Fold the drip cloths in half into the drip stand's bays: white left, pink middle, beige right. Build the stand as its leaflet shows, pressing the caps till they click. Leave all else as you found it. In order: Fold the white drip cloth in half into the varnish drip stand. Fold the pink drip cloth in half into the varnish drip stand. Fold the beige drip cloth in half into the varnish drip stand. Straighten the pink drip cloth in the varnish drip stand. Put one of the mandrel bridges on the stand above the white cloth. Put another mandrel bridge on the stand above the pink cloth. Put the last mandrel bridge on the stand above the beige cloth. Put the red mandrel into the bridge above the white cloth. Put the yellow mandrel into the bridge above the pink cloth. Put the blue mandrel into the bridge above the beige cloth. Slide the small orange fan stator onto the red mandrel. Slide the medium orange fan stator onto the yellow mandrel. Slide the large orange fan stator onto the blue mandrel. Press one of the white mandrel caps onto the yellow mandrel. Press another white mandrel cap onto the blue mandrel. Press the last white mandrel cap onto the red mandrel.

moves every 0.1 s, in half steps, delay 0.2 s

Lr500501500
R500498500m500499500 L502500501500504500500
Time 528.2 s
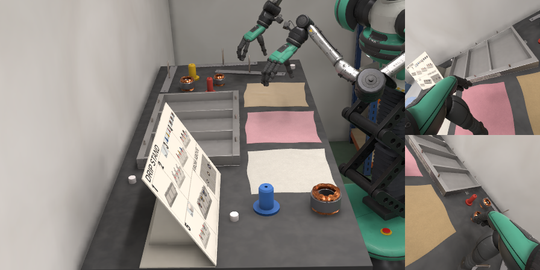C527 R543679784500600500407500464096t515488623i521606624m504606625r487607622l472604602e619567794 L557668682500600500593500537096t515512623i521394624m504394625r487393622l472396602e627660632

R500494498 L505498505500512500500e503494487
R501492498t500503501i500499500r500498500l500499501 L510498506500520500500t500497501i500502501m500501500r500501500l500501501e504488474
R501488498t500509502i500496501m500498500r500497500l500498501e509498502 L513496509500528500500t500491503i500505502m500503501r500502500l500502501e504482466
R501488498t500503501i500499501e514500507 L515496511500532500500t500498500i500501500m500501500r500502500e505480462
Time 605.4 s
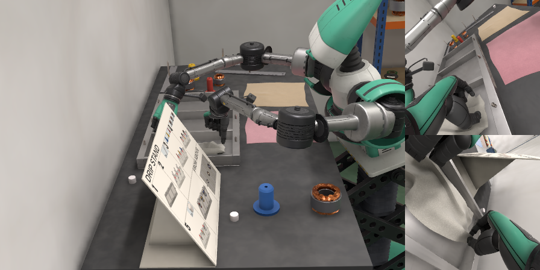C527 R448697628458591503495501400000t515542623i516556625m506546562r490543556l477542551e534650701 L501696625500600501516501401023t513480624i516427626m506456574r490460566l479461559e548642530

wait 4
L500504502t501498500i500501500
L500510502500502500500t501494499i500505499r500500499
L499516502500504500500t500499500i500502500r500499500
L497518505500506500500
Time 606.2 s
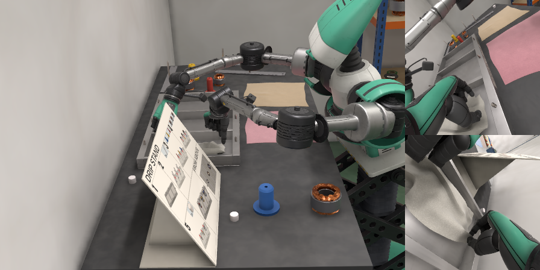C527 R448697628458591503495501400000t515542623i516556625m506546562r490543556l477542551e534650701 L501697626500600501516501401019t515476624i515429625m506456574r490460566l479461559e547642531

L498522507498506500500r500500501
L497522505498504500500t500501500
L499518502500504500500
L499512502
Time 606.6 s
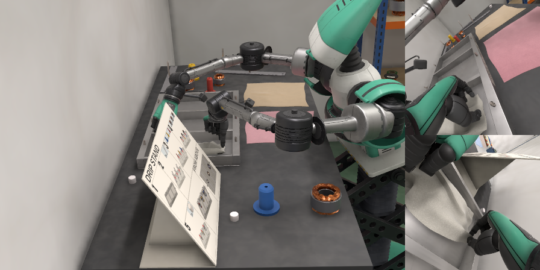C527 R448697629458591503495501400000t515542623i516556625m506546562r490543556l477542551e534650701 L500702627500600500512500401019t515477625i515429625m506456574r490460566l479461559e546645532

L500504502500502500500
hold
hold
hold
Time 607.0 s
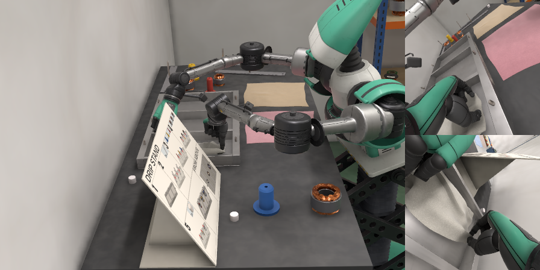C527 R448697629458591503495501400000t515542623i516556625m506546562r490543556l477542551e534650701 L500703627500600501510501401020t515477625i515429625m506456574r490460566l479461559e546647533

L500502500
L500506500
L500510500
L500510500
L502510500
L502510500
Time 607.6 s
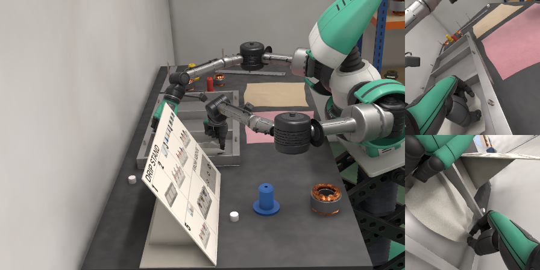C527 R448697628458591503495501400000t515542623i516556625m506546562r490543556l477542551e534650701 L500704627500600501510500401020t515477625i515429625m506456574r490460566l479461559e546647533

L500510500
hold
hold
hold
hold
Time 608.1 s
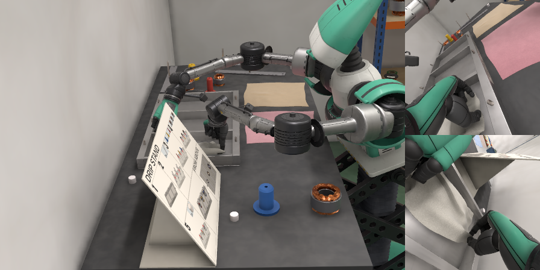C527 R448697628458591503495501400000t515542623i516556625m506546562r490543556l477542551e534650701 L500705627500600500511500401020t515477624i515429625m506456574r490460566l479461559e546648533

Lt501499500
hold
Li499501500
hold
hold
Lt502499500
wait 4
Li500500499
hold
Lt502499501
L502510500t501499500i500499500
Lt501495499i501504500m500500499r500500499
L500512500498500499500t501490498i501509499m500500497r500500497l500500497
L500510500496500499500t501489498i501510498l501500497
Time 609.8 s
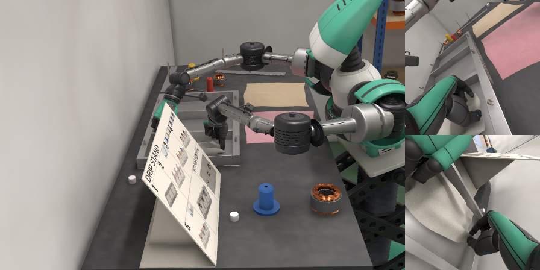C527 R448697628458591503495501400000t515542623i516556625m506546562r490543556l477542551e534650701 L500705627500600500511500401018t515476624i515430625m506456574r490460566l479461559e546647533

Lm500500497r500500497
Lt500498500i500501500m500500497r500500497l501499498
R500498500 Lt500502501i499498501m500500497l500500498
L500508500t500503502i499497502m500500497r500500497l500500498
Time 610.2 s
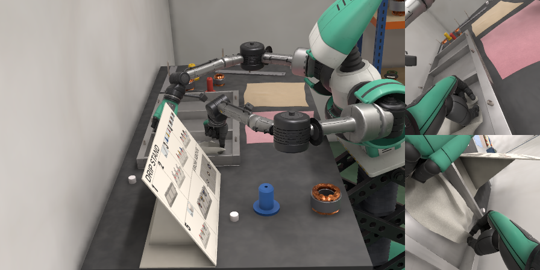C527 R448697629458591503495501400000t515542623i516556625m506546562r490543556l477542551e534650701 L500705627500600498511498401003t515466622i516439623m506456570r490460563l479461556e546647534

L500510500r499499498l500499499
Lm500500501r499499500l500499500
Lm500500502l500500501
Lm500500503r500500502l500501502
Lm500500503r500500502l500501502
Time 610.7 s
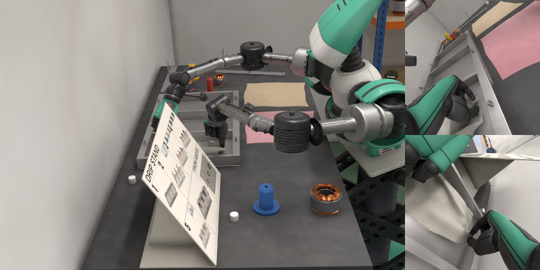C527 R448697629458591503495501400000t515542623i516556625m506546562r490543556l477542551e534650701 L500705627500600498511498401004t515467623i516439624m507457568r490459561l479460555e546647534

Lr500500502
Lt500503501m500500502l501500502
Lr500500501
Li499497501r500500501
Lt500506501i499495501m500500502r500500502l500500501
Lt500508501i499493501r500500502l500500502
L500510498t500508501i499493501m499500502
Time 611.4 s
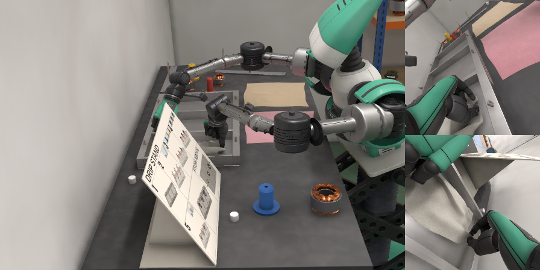C527 R448697629458591503495501400000t515542623i516556625m506546562r490543556l477542551e534650701 L500705628500600498511499401004t515467623i516439624m507457572r490460564l479461558e546647534

Lt500508501i499493501
Lt501507501i500493501
Lt501505501i500495501
Lt501501501i500497501
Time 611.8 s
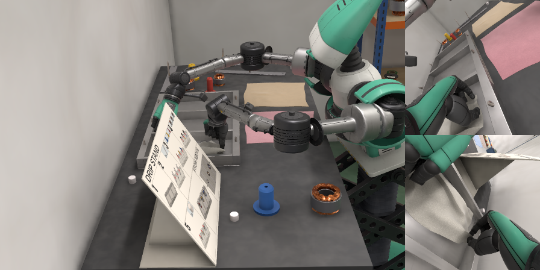C527 R448697629458591503495501400000t515542623i516556625m506546562r490543556l477542551e534650701 L500705628500600499511499401013t514473624i515434625m506457574r490459566l479461560e546647534

Lt501494499i500504499m500500499r500500499l500500499
Lt501488498i501510498m500500497r500500497l500500497
Lt502484496i502514496l501500497
Lt501489497m500500497r500500497
L501508498t501493498i501506498m500500497r500500497l501499498
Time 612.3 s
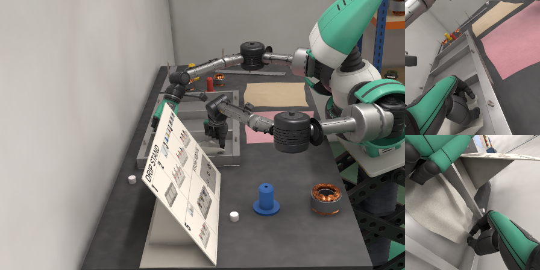C527 R448697628458591503495501400000t515542623i516556625m506546562r490543556l477542551e534650701 L500705627500600498511498401003t515466623i516440623m506457572r490459564l478461558e546647534

Lt501498500i500502500m500500497l501500498
L500508500t500500501i499500501m500500497r500500497l500500498
L500510500t500502501i499498501m500500497l500500498
Lt500503502i499497502m500500497r500499498l500499498
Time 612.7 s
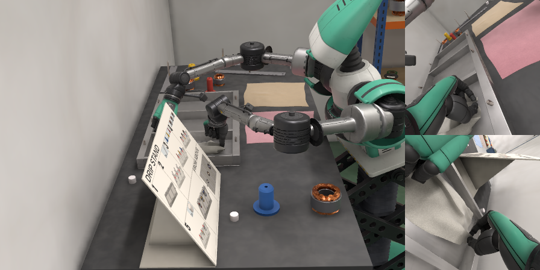C527 R448697629458591503495501400000t515542623i516556625m506546562r490543556l477542551e534650701 L500705627500600498511498401000t515461621i517444622m506457568r490460561l479460555e546647534

Lt500503502i499496502m500499499
Lt500504502r500499500
Lt500506502i499495502m500499503r500500502l500500502
Li499495502m500500505r500501506l501501506
